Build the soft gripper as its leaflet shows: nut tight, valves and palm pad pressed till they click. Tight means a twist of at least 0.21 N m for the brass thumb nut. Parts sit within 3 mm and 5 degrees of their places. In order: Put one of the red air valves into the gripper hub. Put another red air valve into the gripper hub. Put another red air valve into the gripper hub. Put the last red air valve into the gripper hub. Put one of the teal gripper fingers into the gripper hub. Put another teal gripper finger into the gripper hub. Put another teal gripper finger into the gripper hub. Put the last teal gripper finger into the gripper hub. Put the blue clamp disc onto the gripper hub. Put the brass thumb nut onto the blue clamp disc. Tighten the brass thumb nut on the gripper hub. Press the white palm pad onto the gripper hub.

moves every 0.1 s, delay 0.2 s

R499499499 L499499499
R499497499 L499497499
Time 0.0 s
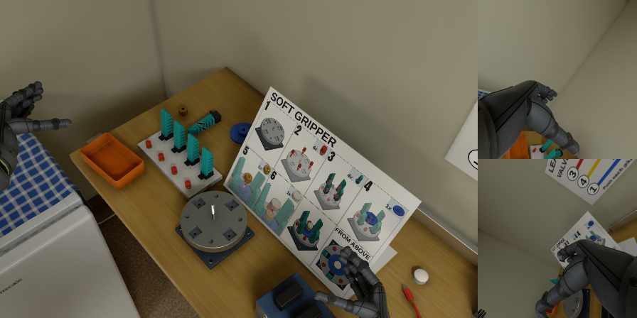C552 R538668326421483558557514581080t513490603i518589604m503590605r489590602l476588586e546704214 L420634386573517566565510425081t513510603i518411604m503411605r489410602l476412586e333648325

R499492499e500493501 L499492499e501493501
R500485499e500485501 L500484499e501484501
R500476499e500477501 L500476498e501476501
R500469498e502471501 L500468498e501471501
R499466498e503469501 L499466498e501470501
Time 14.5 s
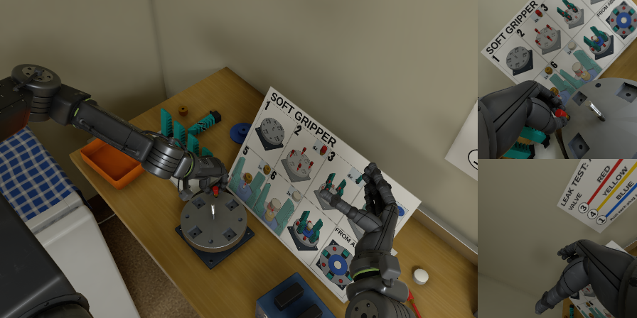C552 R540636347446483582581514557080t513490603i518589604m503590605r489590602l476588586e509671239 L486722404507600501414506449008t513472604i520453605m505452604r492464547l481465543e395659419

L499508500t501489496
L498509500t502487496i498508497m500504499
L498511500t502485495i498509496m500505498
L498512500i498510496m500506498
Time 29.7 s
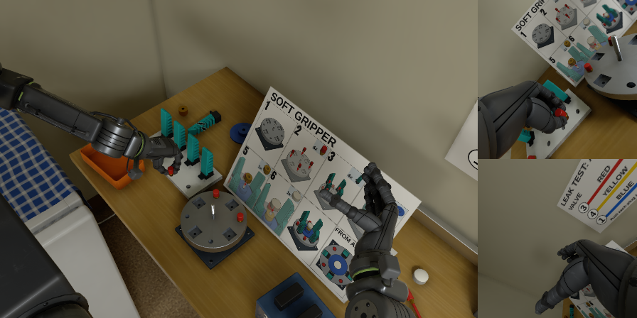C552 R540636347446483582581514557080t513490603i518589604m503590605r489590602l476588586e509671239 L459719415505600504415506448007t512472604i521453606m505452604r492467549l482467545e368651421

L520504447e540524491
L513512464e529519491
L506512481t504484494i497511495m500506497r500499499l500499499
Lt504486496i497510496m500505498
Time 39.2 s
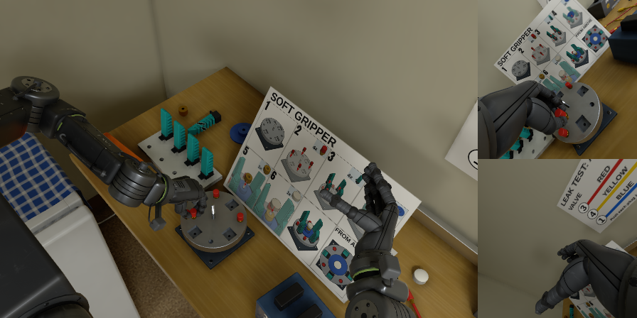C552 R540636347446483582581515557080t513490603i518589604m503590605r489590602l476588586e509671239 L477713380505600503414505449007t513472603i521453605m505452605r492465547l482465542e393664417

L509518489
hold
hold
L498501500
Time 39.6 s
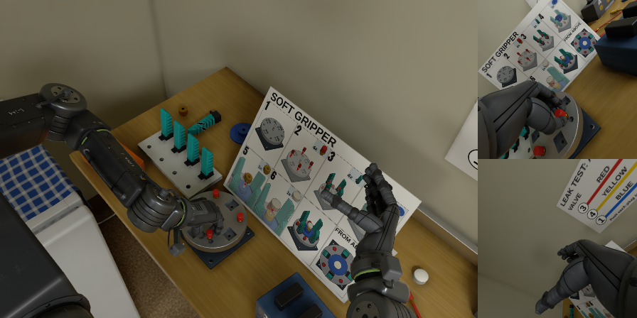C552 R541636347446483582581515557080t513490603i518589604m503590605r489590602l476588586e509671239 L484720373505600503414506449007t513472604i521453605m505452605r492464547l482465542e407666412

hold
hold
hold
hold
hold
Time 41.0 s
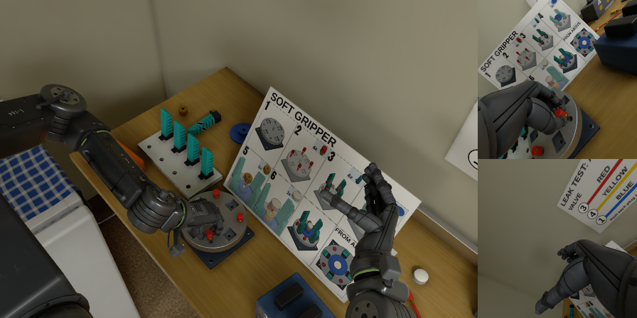C552 R541636347446483582581514557080t513490603i518589604m503590605r489590602l476588586e509671239 L484720373505600503414506449007t513472604i521453605m505452605r492464547l482465542e407666412

L499506500
L498506500
L498506500
L498506500
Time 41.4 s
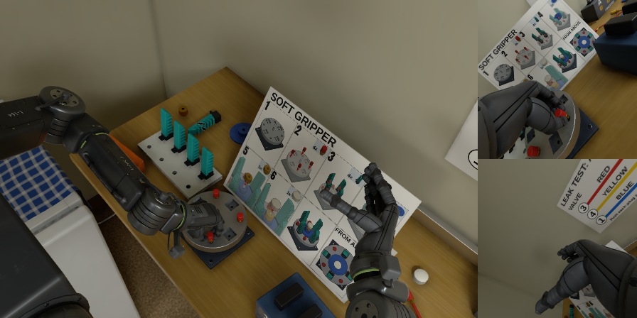C552 R541636347446483582581514557080t513490603i518589604m503590605r489590602l476588586e509671239 L484722373507600502414507449007t513472604i520453605m505452605r492464547l482465542e406667412

L498507500
L498508500
L498509500
L498510500
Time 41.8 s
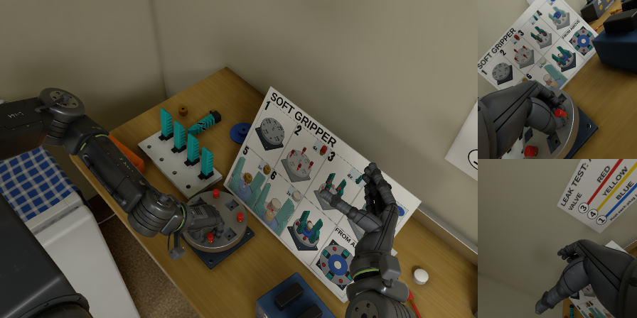C552 R540635347446483582581514557080t513490603i518589604m503590605r489590602l476588586e509671239 L484724373507600502414507449007t513472604i520453605m505452605r492464547l482465542e405668411

L498510500
L498511500
hold
L499509500t501485495i498508497m500507497
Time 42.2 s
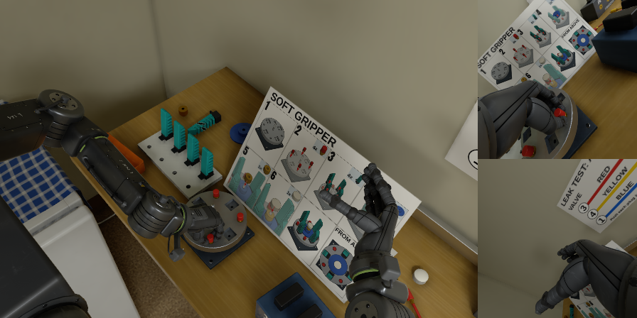C552 R540635347446483582581514557080t513490603i518589604m503590605r489590602l476588586e509671239 L484725373507600503414508449007t513472603i520453605m505452604r492464547l482465542e405669411

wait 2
L498503500t501489497i499507498m500505498
L498500500t500496499i500502499m500502499
Lt500501500i500499500m500499500
Lt500501500m500499500
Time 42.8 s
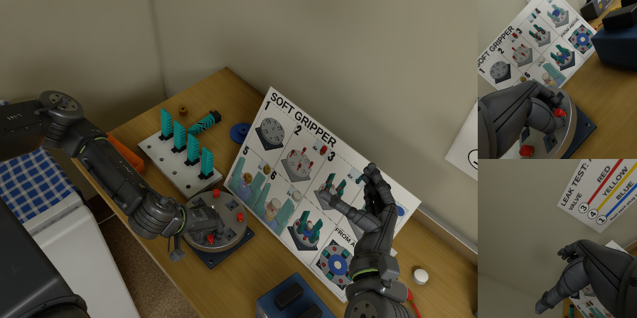C552 R540635347446483582581514557080t513490603i518589604m503590605r489590602l476588586e509671239 L484726373507600502414507449007t513472603i519452605m505452605r492464547l482465542e405669411

Lt500502500i500498500m500498500
L498498500t500502500i500498500m500497500
L498490500t500506500i500492500m500492500r500501501l500500501e502494503
L498479501499498499500t500514501i500486500m500487501r500503503l501502502e502490506
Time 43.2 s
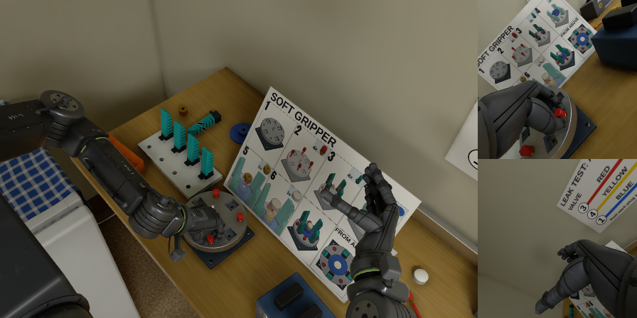C552 R541636347446483582581515557080t513490603i518589604m503590605r489590602l476588586e509671239 L484726373507600502414507449011t513474604i520450605m505451605r492464547l482465542e405669411

L496466506497492498500t500511501m500488501r500501505l500501503e501483510
L492457511494484496500r500501504l501502505e512453521
L484455525491476494500t499502500m500497500e507434529
L475458540489470492500r500499503l500500503e492429532
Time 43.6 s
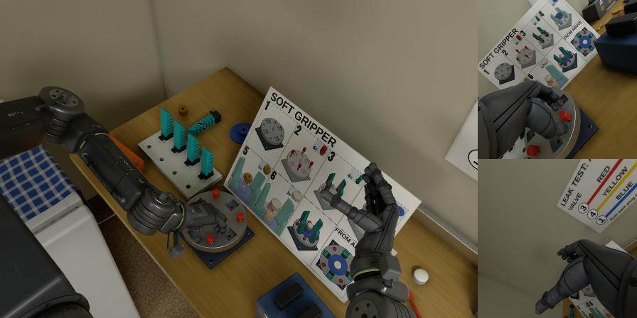C552 R541636347446483582581515557080t513490603i518589604m503590605r489590602l476588586e509671239 L484721373507600501416507447034t513484604i520438605m505439605r492466550l482466544e405667412

L467467554488466491500r500499503l500500502e472438529
L462476561488465489500e456452524
L460484565490464488500l500500501e446471517
L459491566491464487500r500501501l500500501e439485511
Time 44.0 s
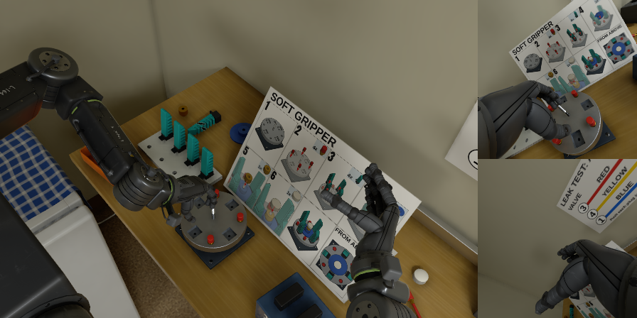C552 R541636347446482582581515557080t513490603i518589604m503590605r489590602l476588586e509671239 L478708383516599494434506425038t512486604i520436605m505436605r492466554l482467549e404648421

L460496567492464486500e437495505
L460501566494464485500e442500500
L461504566496464484500
L461507565498464484500
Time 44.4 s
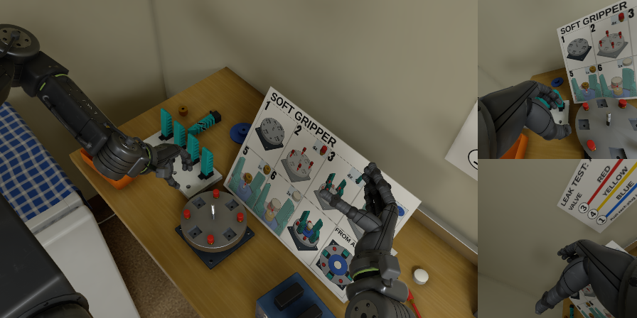C552 R540635347446483582581514557080t513490603i518589604m503590605r489590602l476588586e509671239 L466704403532594493468504405038t512486604i520436605m505436605r492466555l482467550e386640426

L462509565500465484500
L463511565501465484500
L465514565503465484500
L467517564504464484500
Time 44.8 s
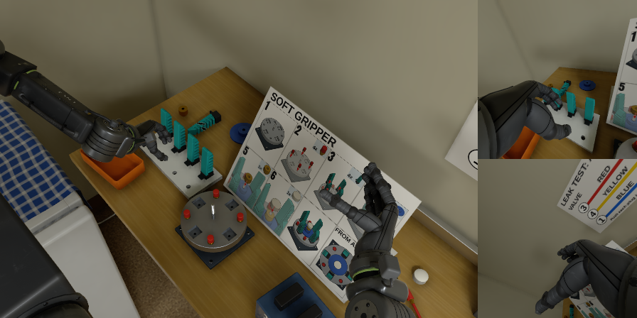C552 R540635347446483582581514557080t513490603i518589604m503590605r489590602l476588586e509671239 L455705424549587505507502400038t512486604i520436605m505436605r492466555l482467550e370641424

L472520562506465485500
L478522559507467486500e504526494
L488523547506474489500e508533492
L498522533504483493500e512533492
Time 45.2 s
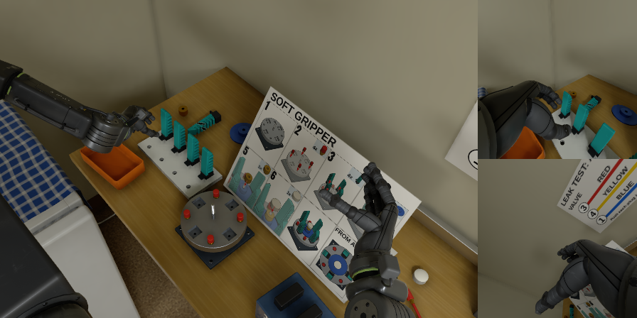C552 R540635347446483582581514557080t513490603i518589604m503590605r489590602l476588586e509671239 L445710446557577528544500410038t512486604i520436605m505436605r492466555l482467550e364645422

L503517518
L504510507
hold
hold
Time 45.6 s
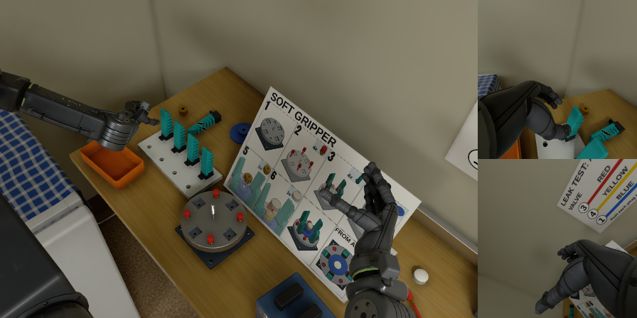C552 R540635347446483582581515557080t513490603i518589604m503590605r489590602l476588586e509671239 L442717459556570545563499423038t512486604i520436605m505436605r492466555l482467550e366653420

L500500499
hold
hold
hold
hold
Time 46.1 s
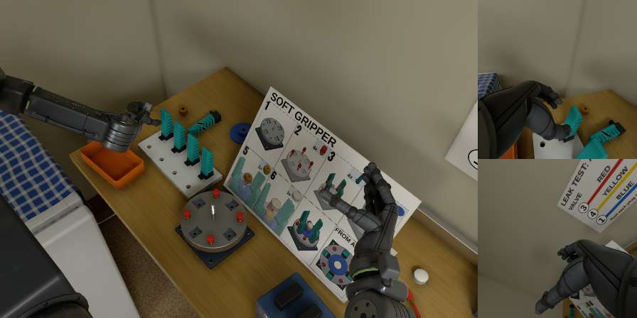C552 R540635347446483582581514557080t513490603i518589604m503590605r489590602l476588586e509671239 L443718460555570546564500423038t512486604i520436605m505436605r492466555l482467550e367655420

L500499499
hold
hold
L500499499
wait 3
L503505503501498500500
L507510507501497500500
L512515511501496500500e519517496
L514516512e518521493
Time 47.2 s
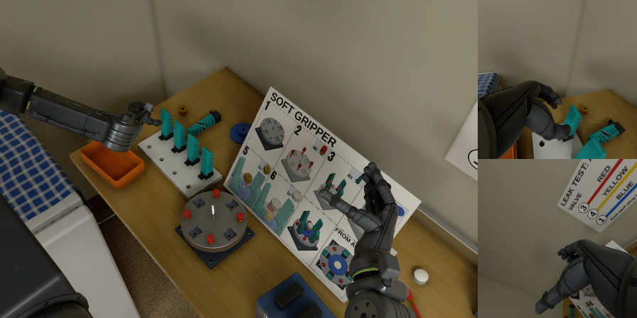C552 R540635347446483582581514557080t513490603i518589604m503590605r489590602l476588586e509671239 L444718460555570546564500423038t512486604i520436605m505436605r492466555l482467550e368655420

L513515511e515521492
L509513508e512517493
L505508505
L502504502
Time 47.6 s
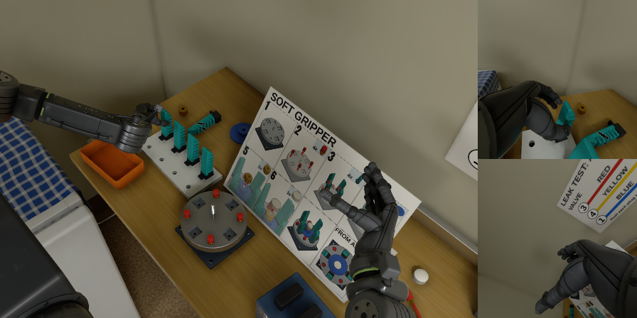C552 R540636347446483582581515557080t513490603i518589604m503590605r489590602l476588586e509671239 L448723464554569548567500425038t512486604i520436605m505436605r492466555l482467550e373661418

hold
hold
hold
L500500500t500497500i500502500m500503500
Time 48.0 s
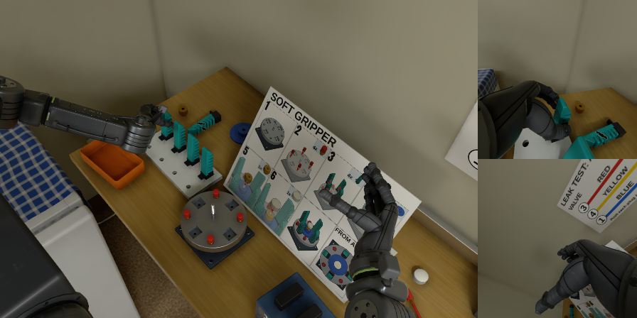C552 R540635347446483582581514557080t513490603i518589604m503590605r489590602l476588586e509671239 L449725465554569548567500426038t512486604i520436605m505436605r492466555l482467550e375663417

L500501500t500492500i500508500m500509500e501505498
L500501500t500488500i500512500m500512500e501506497
Lt500489500i500511500m500508500
Lt500496500i500505500m500506500
Lt501496498i500501499m500503498
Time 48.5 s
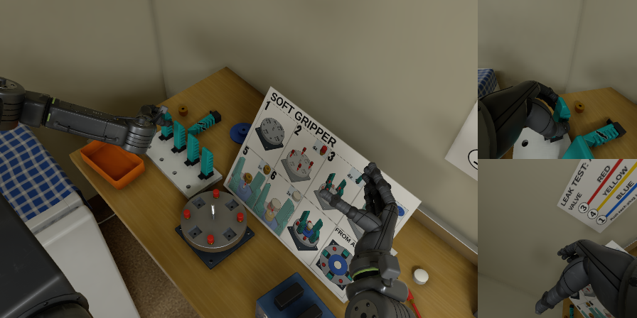C552 R540636347446483582581514557080t513490603i518589604m503590605r489590602l476588586e509671239 L449726465553569548567500425024t512480604i520443605m505443606r492466555l482467550e375664417

Lt501487496i499505498m499507497r500499498l500500498
L500498500t502479493i498509497m499510495r500500497l501500498
L499490499500501500500t502478493i498510497
L499480497500503500500t502478493i499511497m500512495r500500498l501500498e488498500
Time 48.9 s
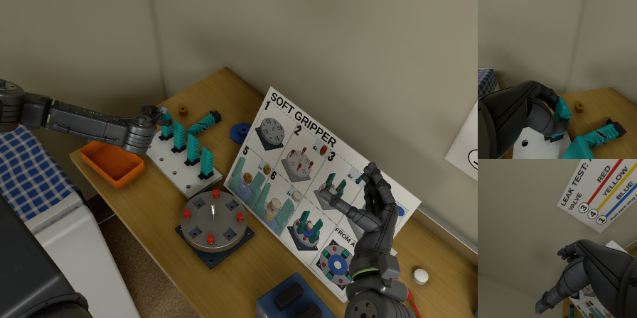C552 R540635347446483582581514557080t513490603i518589604m503590605r489590602l476588586e509671239 L449726465553569548567501426020t512478604i520446605m505446605r492466555l482467550e375665416

L497474490500513500500r500500498e472496497
L497473482500525500500r500500498l500500498e458491496
L496475473500534500500r500500498l500500498e453480498
L497477467500539499500
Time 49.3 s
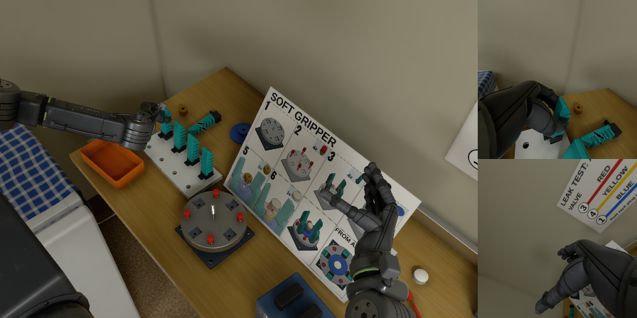C552 R540636347446483582581515557080t513490603i518589604m503590605r489590602l476588586e509671239 L450721465555570546564500423018t512477604i520446605m506446605r492466552l483467547e372664416

L498480464500541499500t503478492r500500498l500500498
L500484462500543499500
L501486461500543500500
L503486460500543500500r499499499l500499499
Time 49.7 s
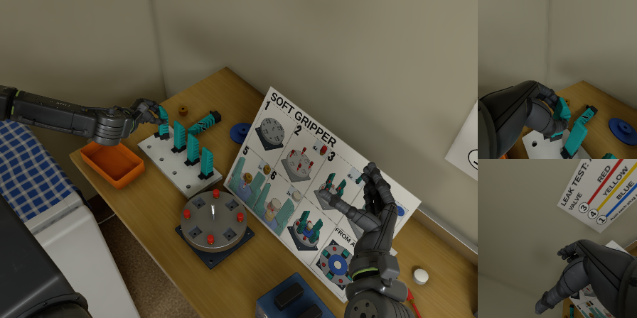C552 R540635347446483582581514557080t513490603i518589604m503590605r489590602l476588586e509671239 L449714455568570523531500405018t512477604i521447605m506446605r492466550l482467545e358657416

L504487460500542500500
L505488460500542500500
L506489460499543500500
L508489460499542499500r500499499l500499499
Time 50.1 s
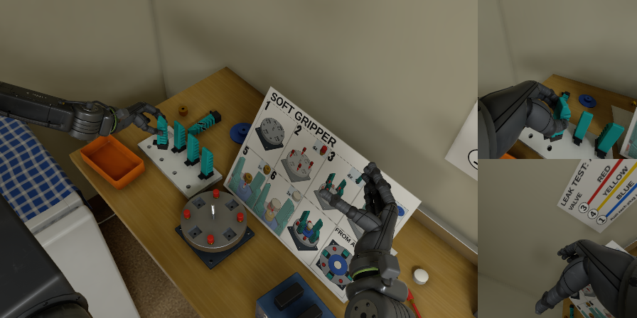C552 R540635347446483582581514557080t513490603i518589604m503590605r489590602l476588586e509671239 L451710442571570490486501401018t512477604i521446605m506446605r492466548l482466544e349649415

L509489463499540499500
L510489466500536498500
L509489469500535498500e539457522
L509490468500536499500
